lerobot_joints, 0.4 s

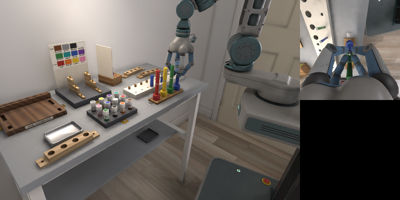R joints 7 -23 -10 135 0 55 -105, 461 49 99, 0 0 -100, -52 85 0, 19, tips 0 -19 157, 19 0 157, 0 19 158, -19 0 157. Torso joints 499. Base. Camera 173 850 408, 41 -77 -48, -87 -49 4
{"j1.pos": 7.1, "j2.pos": -23.4, "j3.pos": -9.9, "j4.pos": 134.9, "j5.pos": -0.2, "j6.pos": 55.0, "j7.pos": -105.2, "grip.pos": 12, "thumb_x.pos": 0.0, "thumb_y.pos": -18.8, "thumb_z.pos": 157.4, "index_x.pos": 18.9, "index_y.pos": 0.0, "index_z.pos": 157.3, "middle_x.pos": 0.0, "middle_y.pos": 19.0, "middle_z.pos": 157.5, "ring_x.pos": -18.9, "ring_y.pos": 0.0, "ring_z.pos": 157.3, "t1.pos": 499.0, "forward.pos": 0.0, "left.pos": 0.0, "turn_left.pos": 0.0}

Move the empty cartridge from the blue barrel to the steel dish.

{"j1.pos": 7.1, "j2.pos": -23.4, "j3.pos": -9.8, "j4.pos": 135.2, "j5.pos": -0.2, "j6.pos": 54.5, "j7.pos": -105.2, "grip.pos": 6, "thumb_x.pos": 0.0, "thumb_y.pos": -13.8, "thumb_z.pos": 157.4, "index_x.pos": 13.9, "index_y.pos": 0.0, "index_z.pos": 157.3, "middle_x.pos": 0.0, "middle_y.pos": 13.9, "middle_z.pos": 157.5, "ring_x.pos": -13.9, "ring_y.pos": 0.0, "ring_z.pos": 157.3, "t1.pos": 499.0, "forward.pos": 0.0, "left.pos": 0.0, "turn_left.pos": 0.0}
